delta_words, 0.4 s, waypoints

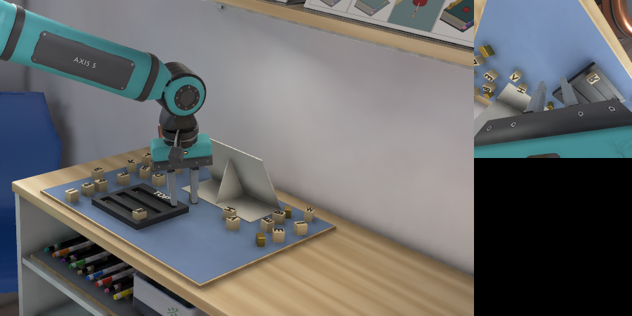R -59 633 1397, 9 99 10, -97 11 -20, 29. Camera 1490, 3 36 93, 100 -7 0

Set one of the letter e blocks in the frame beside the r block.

R right 119 up 8 near 12 tipaway 13 cw 43 tipright 1
